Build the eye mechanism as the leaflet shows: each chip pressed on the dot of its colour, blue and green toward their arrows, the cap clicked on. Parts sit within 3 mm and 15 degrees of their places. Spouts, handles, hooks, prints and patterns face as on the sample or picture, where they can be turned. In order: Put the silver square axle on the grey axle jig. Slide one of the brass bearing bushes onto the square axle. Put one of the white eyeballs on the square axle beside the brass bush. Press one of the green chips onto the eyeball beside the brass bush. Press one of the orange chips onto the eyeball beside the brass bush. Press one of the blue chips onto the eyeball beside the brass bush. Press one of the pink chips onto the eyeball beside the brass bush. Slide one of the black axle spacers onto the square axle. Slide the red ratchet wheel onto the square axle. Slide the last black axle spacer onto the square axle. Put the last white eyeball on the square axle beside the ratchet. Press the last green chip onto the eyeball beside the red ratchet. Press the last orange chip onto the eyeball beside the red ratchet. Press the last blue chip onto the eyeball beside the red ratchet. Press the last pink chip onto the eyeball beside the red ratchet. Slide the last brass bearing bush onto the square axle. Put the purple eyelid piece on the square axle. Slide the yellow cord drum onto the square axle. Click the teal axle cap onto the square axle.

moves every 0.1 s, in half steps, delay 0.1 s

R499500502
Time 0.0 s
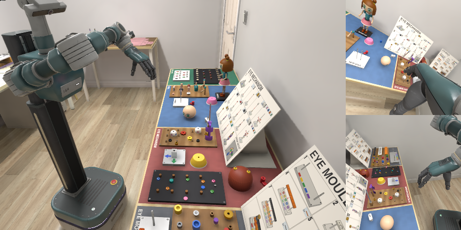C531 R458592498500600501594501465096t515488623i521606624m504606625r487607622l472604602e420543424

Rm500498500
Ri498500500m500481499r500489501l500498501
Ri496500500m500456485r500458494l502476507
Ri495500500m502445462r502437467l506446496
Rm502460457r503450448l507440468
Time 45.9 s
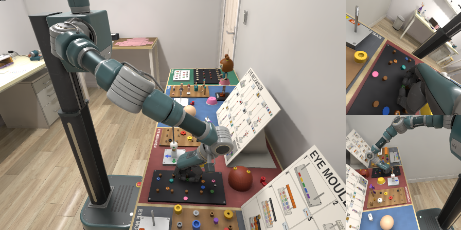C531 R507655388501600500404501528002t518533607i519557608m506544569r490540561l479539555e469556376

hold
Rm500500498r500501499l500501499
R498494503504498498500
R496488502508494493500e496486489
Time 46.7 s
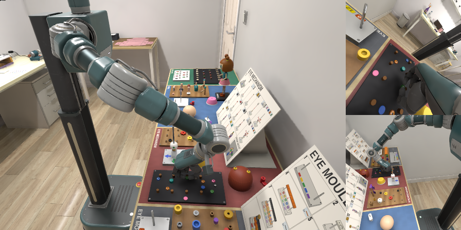C531 R506651389512598518402508518002t518534606i518557608m506544567r490541559l479540554e463552369

R490484510528482479500t500502499i501497498
R489486512528482479500m500500501
R486486515529484482500
R488486516529484482500r500500501
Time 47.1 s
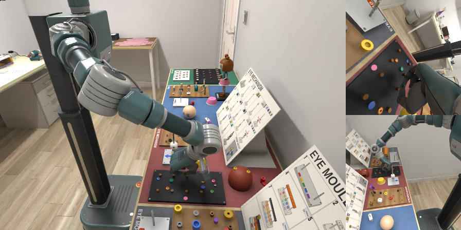C531 R504648391521590537402519509002t518533607i519557608m506544567r490541559l479540554e455550363

R487488518529482482500
R486488519528482479500
R484488521530482480500
R483490522529482482500
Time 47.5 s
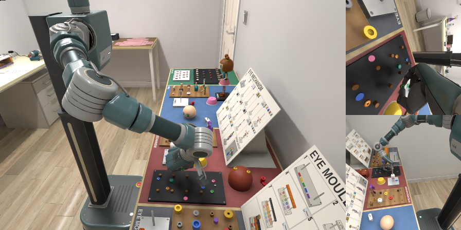C531 R502645396527575561405532501002t518533607i519557608m506544567r490541560l479540554e448551359

R485490524529482482500
R485492526527484480500
R486492525528484479500
R484492525530482480500
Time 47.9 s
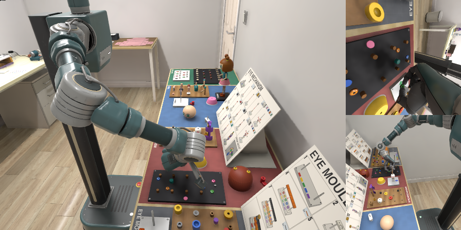C531 R499643401528560575410544498002t518533607i519557608m506544567r490541560l479540554e443553357

R485490524529482482500
R485492524529482482500
R488494523529482482500
R488494523528482479500
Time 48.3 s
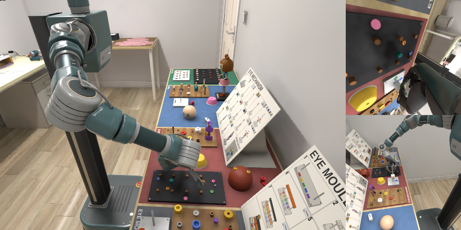C531 R496641407523536591418558498002t518533607i519557608m506544567r490541560l479540554e441556357

R489494522528484479500
R490496520529484482500
R491498518529482482500
R495498516527482480500
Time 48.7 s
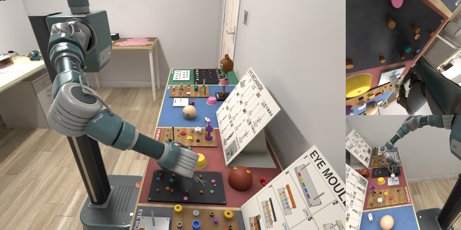C531 R495639410516516597426568501002t518533607i519557608m506544567r490541560l479540554e441560358

R496498515526484482500
R499500512521488486500
R498500509512492491500
hold
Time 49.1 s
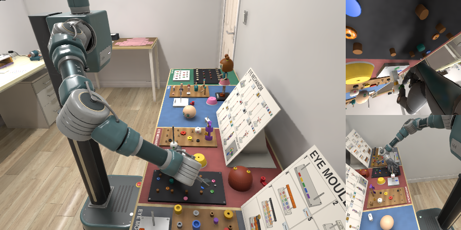C531 R494639413507500600434575505002t518533607i519557608m506544567r490541560l479540554e443564360

hold
R499500502500500500500
hold
hold
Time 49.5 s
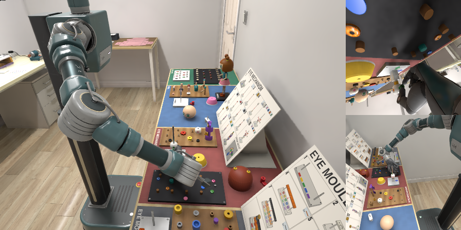C531 R494639413507500600434575505002t518533607i519557608m506544567r490541560l479540554e443565360

R497498508i500497499e504496501
R498498513e504496501
R500498517r500500499e506496502
R500498517t500504498i501496498m500500499e503502502
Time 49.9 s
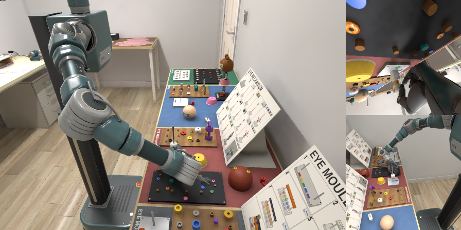C531 R494639414507500600434575505002t518533607i518557608m506544567r490541560l479540554e444564360

R499498514r500501499e503502502
R498500513
R499498512
R500500510
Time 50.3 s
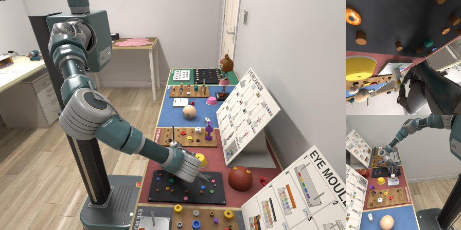C531 R494639416507500600434575505002t518534607i519557608m506544567r490542559l479540554e444564361

R498500509i500495499m500501499r500500499l500500499
Rt500505497i500495498l500501498
R498498503t500506497i501494498m500501498r500501498
R497498500m500500498r500501498l500501498
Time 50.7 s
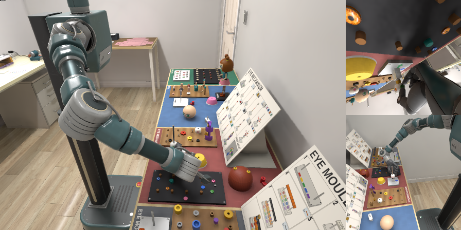C531 R494639416508500600434575505002t517533607i518557608m506545565r490542558l478541553e444564360

R498498499t501507496i502493497m500500498
R498498499i501493497r500501498
R498498499
R498500496
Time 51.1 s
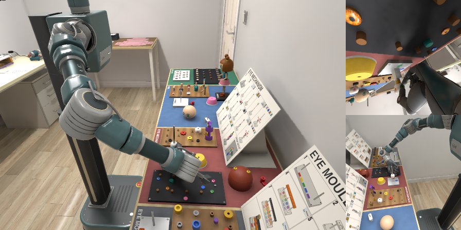C531 R494639416507500600434575505002t518534607i519557609m506545563r490543556l478542551e444564361

hold
Rt500506497
R498498499t500504498i501495498
Rt500503498i501496498m500500501r500499502l501499501
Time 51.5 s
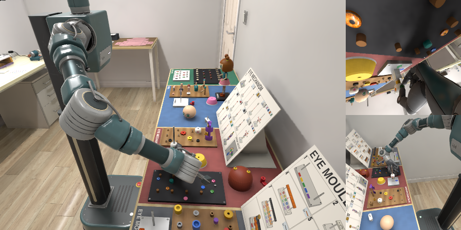C531 R494639415507500600434575505002t518534607i518557609m506545563r490543556l478542551e444564361

Rm500500502l501499502
Rm500500503r500499502
Rr500499502
hold
R497498500500502500500
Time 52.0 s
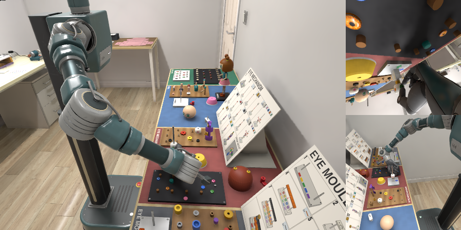C531 R494639415507500600434575505002t518534606i519557609m506545566r490541559l479541553e444564361

hold
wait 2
R499498502
R497498500
hold
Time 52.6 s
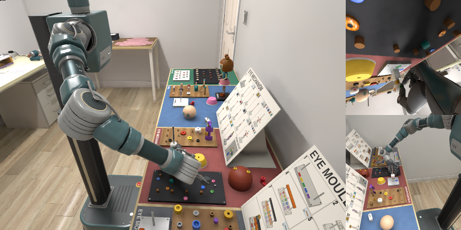C531 R494639414508500600434575506002t518534606i519557609m506545566r490541559l479541553e443564360

hold
R499500502
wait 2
R498498503
R496496505
R495498506
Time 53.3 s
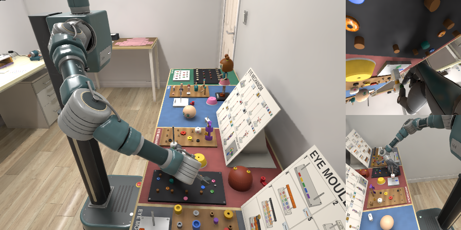C531 R494638415508500600434574506002t518534606i519557609m506545566r490541559l479541553e443564360

R497498508501498498500
R499498512
R499498514500500500500
R499500514
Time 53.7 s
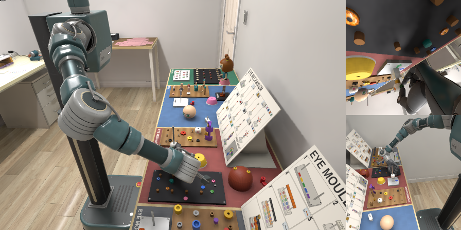C531 R494638416508499600434575506002t518534606i519557609m506545566r490541559l479541553e443564360

R499500512i501495497l500500501
R499500512t501504498
Rm500500499r499501499l500500499
Rt501506497i501494497m500500498r499501498l500501498
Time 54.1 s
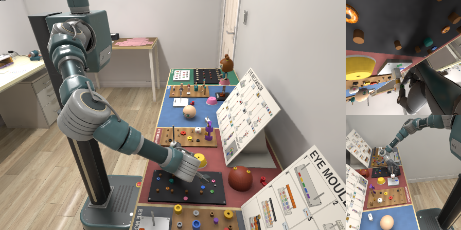C531 R494638417508500600434575506003t518533607i519557608m506545566r490542559l478541553e443564360

Rm500500497
R498498506t501507496i501493497r500501498
R497498500l500500499
R498500499
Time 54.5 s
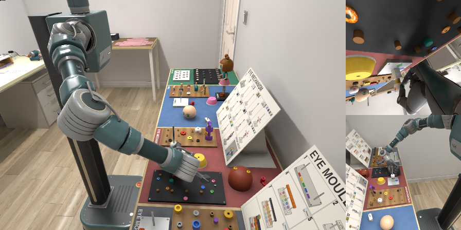C531 R494638416508499600434575506002t518533607i519557608m506545563r490543557l478542552e443564360

R498500496r500500499
hold
R497498498
R497498498
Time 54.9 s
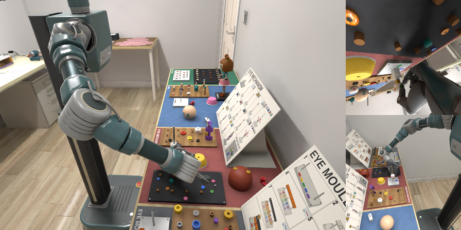C531 R494638416508499600434575506002t518533607i519557608m506545563r490543556l478541551e443564360

hold
Rt501506497i501494497
Ri501493496
Rt500507496
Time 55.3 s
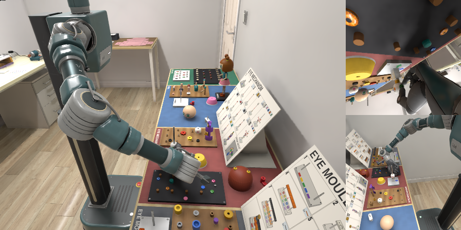C531 R494638416508499600434575506002t518533607i519556609m506545563r490543556l478541551e443564360

hold
Rt500506497i501495497
Rt500502499i500498499
R498498503t500499500i500501500
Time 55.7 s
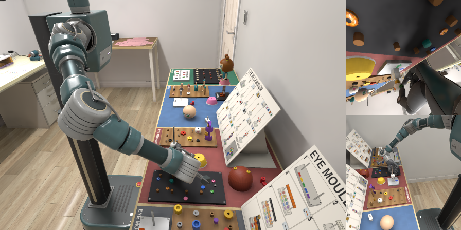C531 R494638415508499600434575506002t518533607i518556609m506545563r490543556l478541551e443564360

Rt500498500
Rt500497500i500503500
Rt500495500i499508500m500499504r500499502l500499501
Rt500497500m500500506r500498506l501498505
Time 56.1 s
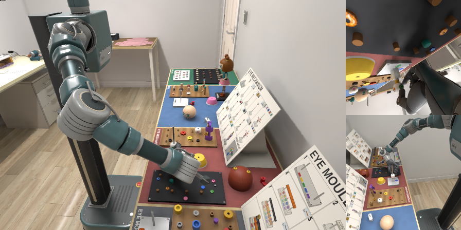C531 R494638415508499600434575506007t518530607i518560609m506544564r490542556l478541551e443564360

Rt500500499i499504499m500500506r500500505l500499504
R498500496497500500500m500500506r500499503l501499503
R498498483494500501500t500501500m500499505r500500502l500500502
R498496476487502500500r500500502
